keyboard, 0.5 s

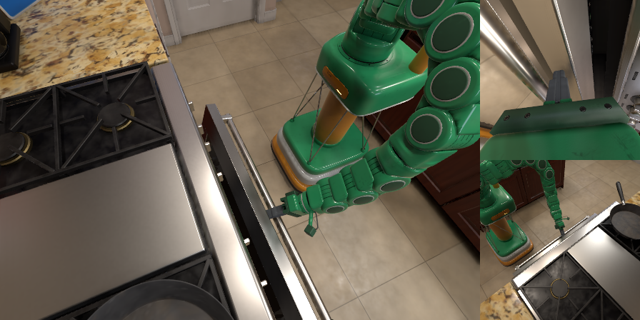R 97 782 219, -78 62 -9, -61 -79 -8, 0. Camera 1419, 0 88 48, 100 0 0

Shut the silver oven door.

> a71 r16 s29 k1 j5
